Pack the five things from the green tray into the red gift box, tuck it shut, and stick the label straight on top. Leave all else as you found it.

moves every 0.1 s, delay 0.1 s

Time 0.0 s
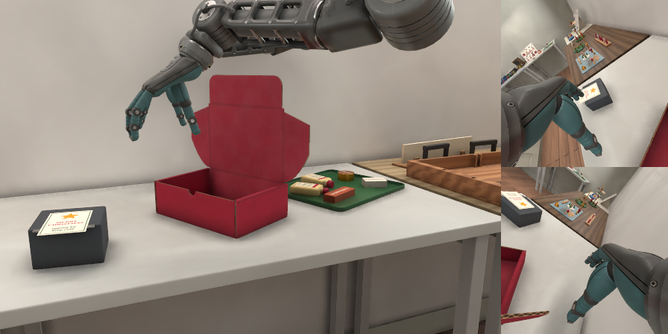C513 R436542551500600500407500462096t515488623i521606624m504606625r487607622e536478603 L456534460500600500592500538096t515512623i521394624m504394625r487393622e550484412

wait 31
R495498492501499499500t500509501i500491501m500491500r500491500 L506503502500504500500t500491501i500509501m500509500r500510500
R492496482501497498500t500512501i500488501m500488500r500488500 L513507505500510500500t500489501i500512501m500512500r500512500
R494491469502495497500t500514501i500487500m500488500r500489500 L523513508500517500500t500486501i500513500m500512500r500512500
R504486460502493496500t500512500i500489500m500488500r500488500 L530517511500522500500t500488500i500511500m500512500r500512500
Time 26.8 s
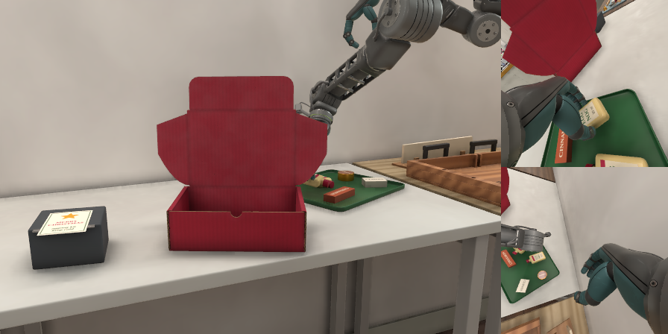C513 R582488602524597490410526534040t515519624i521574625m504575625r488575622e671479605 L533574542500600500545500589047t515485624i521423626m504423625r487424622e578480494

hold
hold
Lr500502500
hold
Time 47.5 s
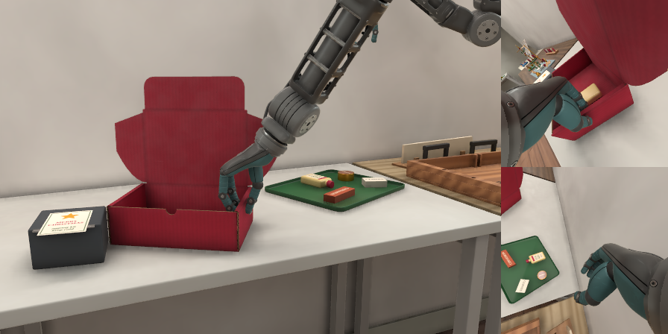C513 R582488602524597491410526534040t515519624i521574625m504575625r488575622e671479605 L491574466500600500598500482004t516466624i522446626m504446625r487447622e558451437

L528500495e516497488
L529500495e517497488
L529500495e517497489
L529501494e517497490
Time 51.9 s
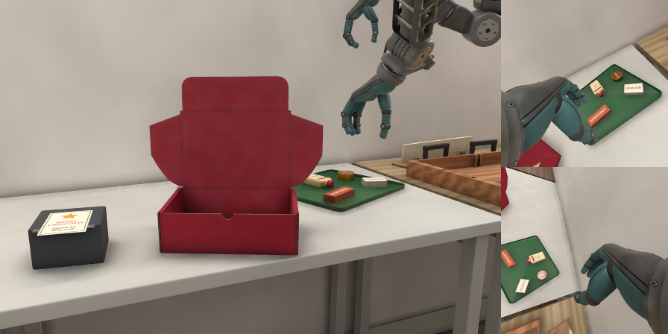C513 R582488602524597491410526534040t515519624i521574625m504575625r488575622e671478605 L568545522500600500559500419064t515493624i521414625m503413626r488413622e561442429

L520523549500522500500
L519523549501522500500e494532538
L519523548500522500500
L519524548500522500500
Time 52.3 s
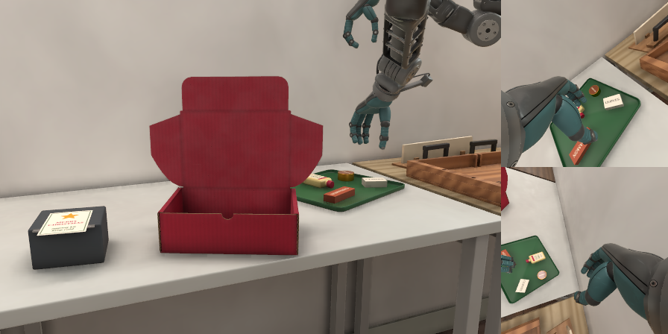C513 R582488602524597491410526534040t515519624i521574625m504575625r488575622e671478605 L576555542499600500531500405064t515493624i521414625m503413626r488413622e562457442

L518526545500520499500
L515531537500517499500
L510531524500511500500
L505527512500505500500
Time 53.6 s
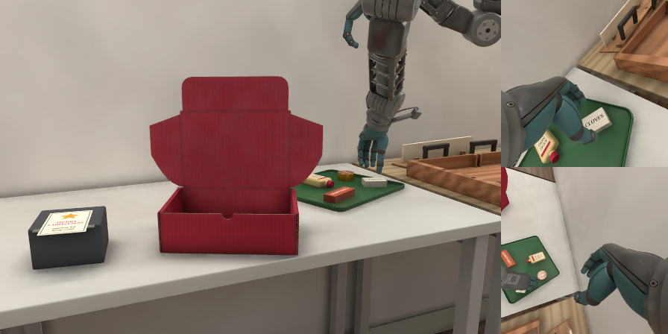C513 R582488602524597491410526534040t515519624i521574625m504575625r488575622e671478605 L583576561500600500503500400064t515493624i521414625m503413626r488413622e562472469

L501521499501501500500
L500516500
L500509500500500500500
hold
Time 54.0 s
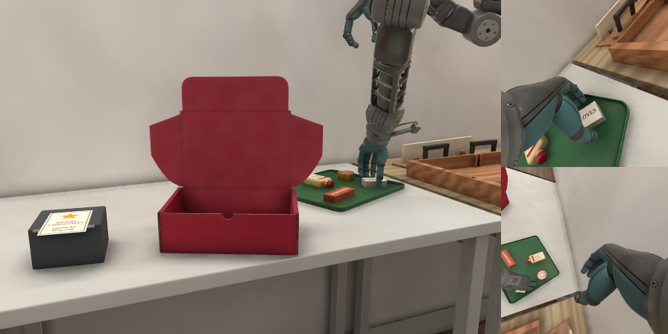C513 R582488602524597491410526534040t515519624i521574625m504575625r488575622e671478605 L584585560500600501502501400064t515493624i521414625m503413626r488413622e567475472

hold
Lt500494500i500506500m501505500r500505500
hold
Li500506500m500505500r500505500
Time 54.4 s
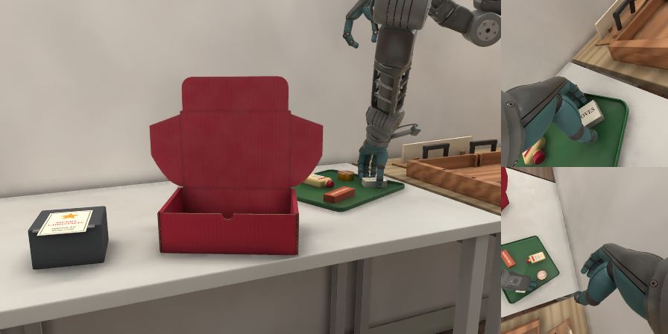C513 R582488602524597491410526534040t515519624i521574625m504575625r488575622e671478605 L584585560500600500502500400058t515490624i521417625m504416626r488416622e568475473

Lt500496500i500505500m500505500r500505500
Lt500496500i500505500m500505500r500505500
Li500505500m500505500r500505500
Lt500496500i500504500m500506500r500505500
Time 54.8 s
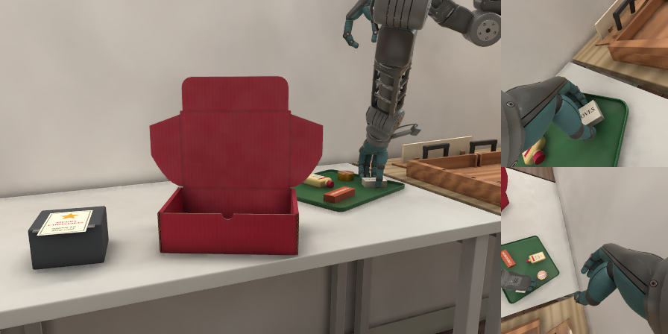C513 R582488602524597491410526534040t515519624i521574625m504575625r488575622e671478605 L584585560500600500502500400047t515485624i521424625m504422626r488422622e568475473

Lt500496500i500504500m500505500r500505500
Lt500496500i500504500m500506500r500505500
Lt499496500i500504500m500506500r500505500
Lt499500500i500499500m500506500r500505500
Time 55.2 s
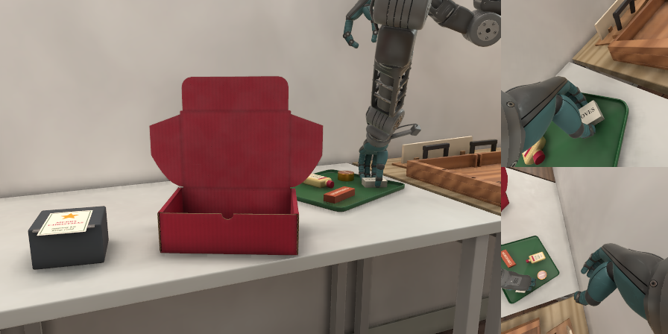C513 R582488602524597491410526534040t515519624i521574625m504575625r488575622e671478605 L584585560500600500502500400038t515481625i521429625m504429626r488428622e568475473

Lt500495499i500501500m500501499r500505500
Lt501489498i499504499m500501499
Lt501484497i499507499m500502499r500502499
L500499500t500486498m500503499r500502499
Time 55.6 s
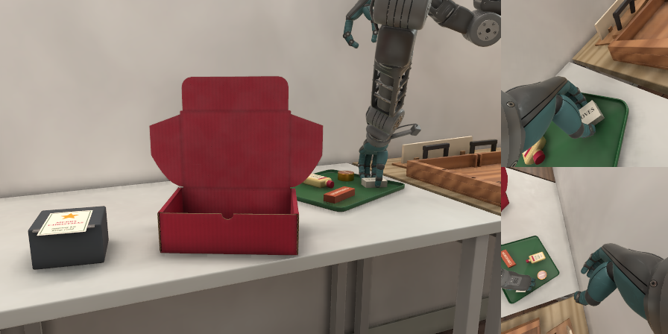C513 R582488602524597491410526534040t515519624i521574625m504575625r488575622e671478605 L584585560500600500502500400036t516480624i521429625m504430626r488432622e568475473

L500493500t500486498i500508499m500505499
L500486500e488495495
L500478500t499487497
L500474500
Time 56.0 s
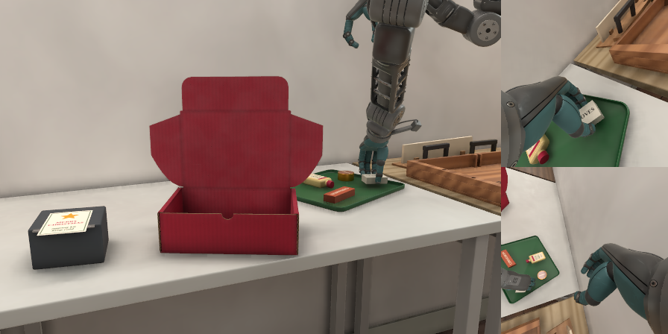C513 R582488602524597491410526534040t515519624i521574625m504575625r488575622e671478605 L584582560500600500502500400035t516480625i521429626m504430626r487431622e566474472

L501477500
L500483500
L500491500
hold
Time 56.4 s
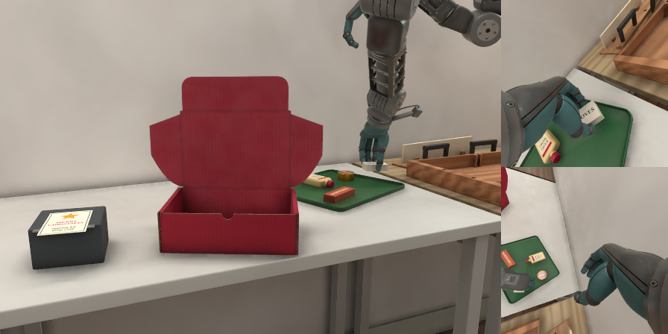C513 R582488602524597491410526534040t515519624i521574625m504575625r488575622e671478605 L584573560500600500502500400035t516480624i521430626m504430626r487431622e561471468

hold
hold
hold
L500491499
L498482495500499500500
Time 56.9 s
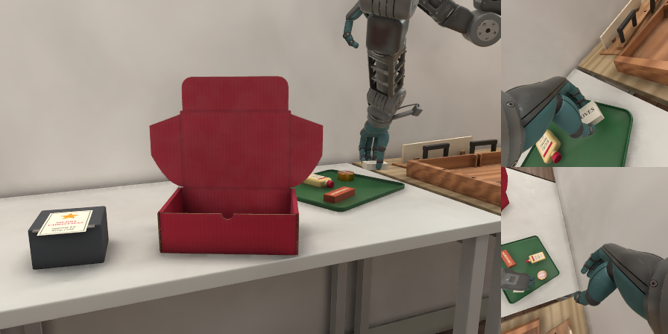C513 R582488602524597491410526534040t515519624i521574625m504575625r488575622e671478605 L584573560500600500502500400035t516480624i521430626m504430626r487431622e560471467

L494475482500495500500
L491473468500492500500
L489474457500489500500
L486475453500488500500e500472455
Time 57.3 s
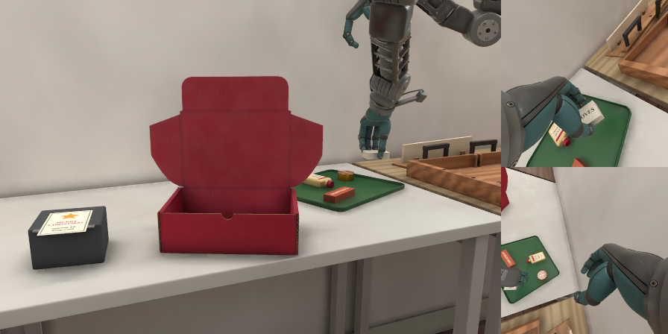C513 R582488602524597490410526534040t515519624i521574625m504575625r488575622e671478605 L581562551500600500510500401035t516480624i521430626m504430626r487431622e559466458

L486477451500488500500e499468457
L485477451500488500500
L486477451500487500500
L486477452500487500500
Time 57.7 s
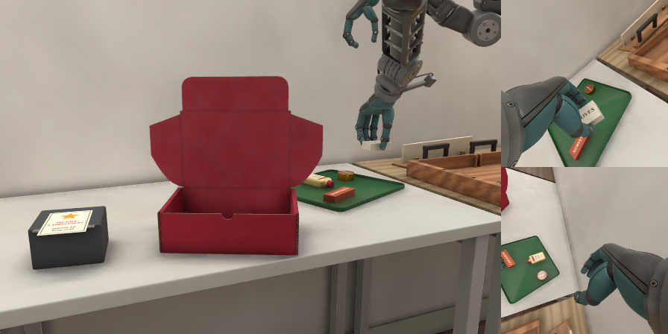C513 R582488602524597490410526534040t515519624i521574625m504575625r488575622e671478605 L576552531500600500527500404035t516480624i521430626m504430626r487431622e559453440

L486477451500487500500
L485478451500487500500
L486478450500487500500e483454484
L486478451500488500500
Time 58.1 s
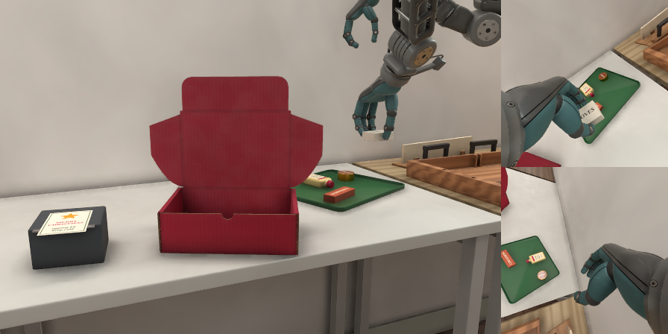C513 R582488602524597490410526534040t515519624i521574625m504575625r488575622e671478605 L570543511500600500545500411035t516480624i521430626m504430626r487431622e558436427

L483478452500487500500
L480480452500486500500
L475483455500485500500
L470488457500485500500
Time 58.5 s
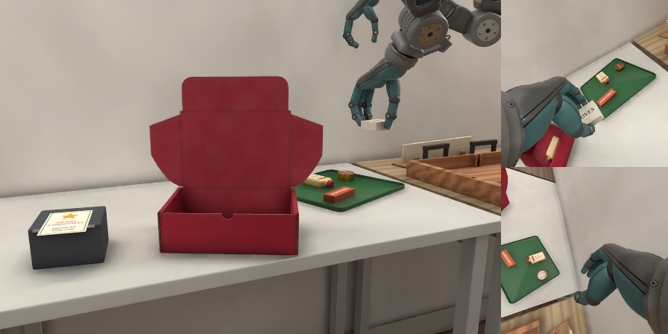C513 R582488602524597490410526534040t515519624i521574625m504575625r488575622e671479605 L563534491500600501560500420035t516480624i521430626m504430626r487431622e547416426

L463495462499484500500
L457501466499484500500
L452506473500484500500
L450511479500485500500
